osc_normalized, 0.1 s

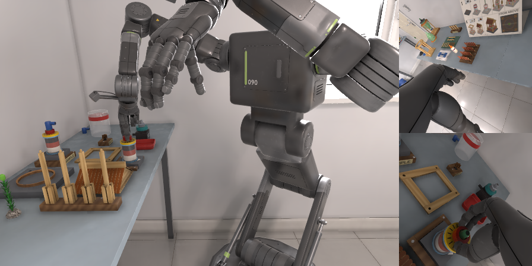R 339 -419 120, 0 -1 -100, -49 -87 0, 25, tips 15 25 124, 24 65 125, 6 66 125, -10 43 56, -22 42 51. L 551 91 351, 0 0 -100, -100 0 0, 96, tips 15 12 123, 21 -106 124, 4 -106 125, -13 -107 122, -28 -104 102. Base. Camera 837 397 419, -71 -64 -31, -66 75 -3

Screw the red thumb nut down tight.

[-0.003, 0.001, 0.001, 0.002, 0.001, 0.090, 0.44, 0.000, -0.007, 0.001, 0.000, 0.000, 0.000, 0.000, 0.000, 0.000, 0.000, 0.000, 0.000, 0.000, 0.000, 0.000, 0.000, 0.000, 0.000, 0.000, 0.000, 0.000, -1.00, 0.000, 0.000, 0.000, 0.000, 0.000, 0.000, 0.000, 0.000, 0.000, 0.000, 0.000, 0.000, 0.000, 0.000, 0.000, 0.000, 0.000, 0.000]
